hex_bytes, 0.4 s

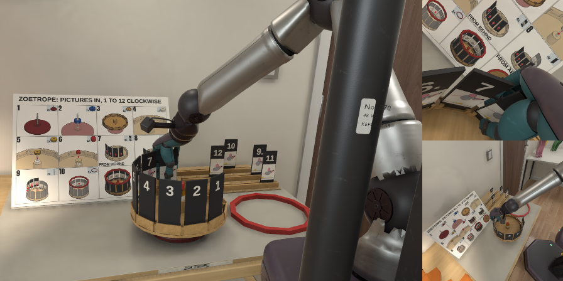R -94 352 913, 3 100 4, -55 -2 83, 18, tips 15 30 124, 21 63 126, 4 63 126, -13 63 121, -28 65 109. Base. Camera 460, 2 26 97, 100 -8 0

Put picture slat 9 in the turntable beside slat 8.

7B98163FB800800800D04800800800800800800800800800800800800800800800800800800
